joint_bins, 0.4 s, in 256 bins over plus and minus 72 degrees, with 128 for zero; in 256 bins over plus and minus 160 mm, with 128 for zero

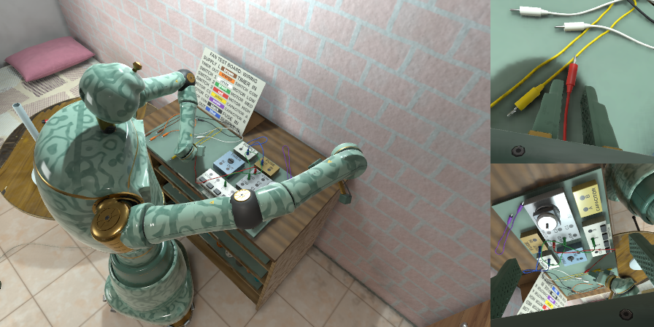R joints 113 17 -108 35 -90 124 39, 594 -182 1178, -18 34 -92, -89 -46 0, 110. L joints 83 39 -133 127 89 -132 41, 318 320 863, 28 65 -70, 92 -40 0, 20. Torso joints 369. Base. Camera 207 -653 1948, 22 60 -77, 96 -26 7

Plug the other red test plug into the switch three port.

128 128 128 128 128 128 128 255 125 132 131 127 124 128 123 45 128 128 128 128
